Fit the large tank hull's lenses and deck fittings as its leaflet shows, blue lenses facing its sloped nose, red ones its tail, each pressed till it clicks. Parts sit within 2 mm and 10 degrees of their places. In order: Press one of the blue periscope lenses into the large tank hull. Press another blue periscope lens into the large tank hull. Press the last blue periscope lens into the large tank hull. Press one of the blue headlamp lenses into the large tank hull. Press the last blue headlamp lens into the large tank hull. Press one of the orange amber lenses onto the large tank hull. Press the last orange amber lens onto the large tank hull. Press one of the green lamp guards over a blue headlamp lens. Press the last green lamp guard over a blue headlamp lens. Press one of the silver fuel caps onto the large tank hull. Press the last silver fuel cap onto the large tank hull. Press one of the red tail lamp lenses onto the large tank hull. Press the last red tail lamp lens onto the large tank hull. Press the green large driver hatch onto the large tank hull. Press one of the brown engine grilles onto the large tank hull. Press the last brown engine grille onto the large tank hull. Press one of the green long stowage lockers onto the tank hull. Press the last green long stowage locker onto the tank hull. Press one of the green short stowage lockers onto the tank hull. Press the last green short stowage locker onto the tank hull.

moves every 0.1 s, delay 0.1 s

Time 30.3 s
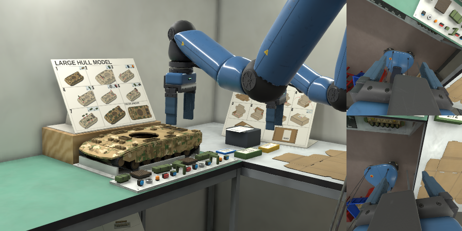C510 R590573625500600500545500589094e623535555 L508556547500600500545500589094e552521484

hold
B501500499
B503498498
B507497496
B511495493
B514493490
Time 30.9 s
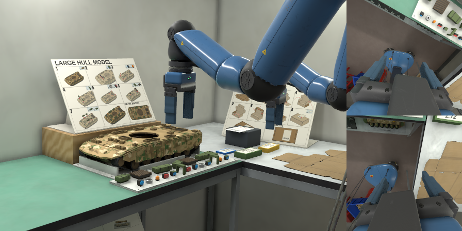C510 R590572627500600500546500589094e621535557 L507556551500600500546500589094e550521488

B517492489
B520491487
B522489485
B524488483
B527487481
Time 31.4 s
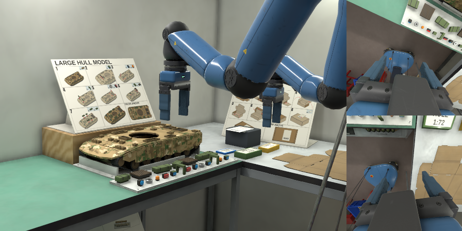C510 R590573638500600500551500586094e619535565 L504556565500600500550500586094e544521499

B530486480
B532484479
B533484478
B534483477
B535483476
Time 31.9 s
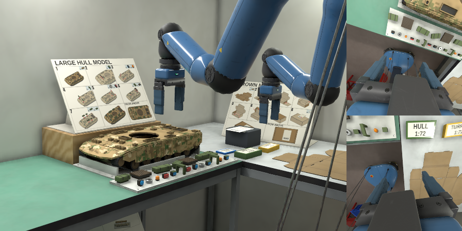C510 R592573656500600500557500582094e615535580 L500556591500600500557500582094e535521520

B535482476
B536482476
B536482475
B536483475
B535483476
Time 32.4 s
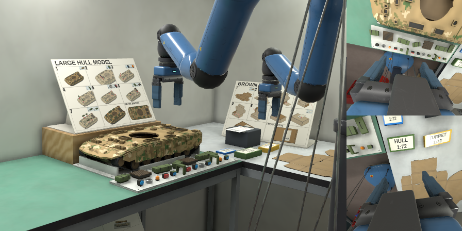C510 R597573679500600500566500575094e611535603 L498556623500600500566500575094e525521552

B534483477
B533484478
L501499499 B531485479
B529486480
B527487481
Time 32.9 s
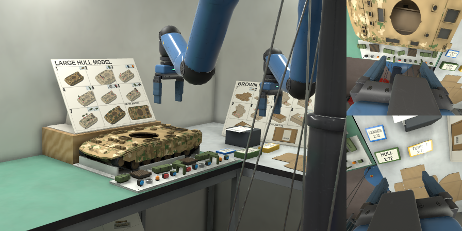C510 R602573697500600500572500569094e609535620 L498556650500600500572500570094e519521576

B525488483
B523489485
B520490487
B517492489
B514494491
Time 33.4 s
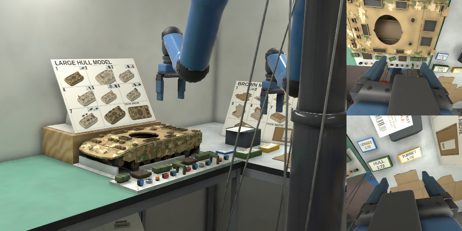C510 R606573709500600500576500565094e609535631 L500556668500600500576500565094e517521593

B510495493
B507496495
hold
hold
hold
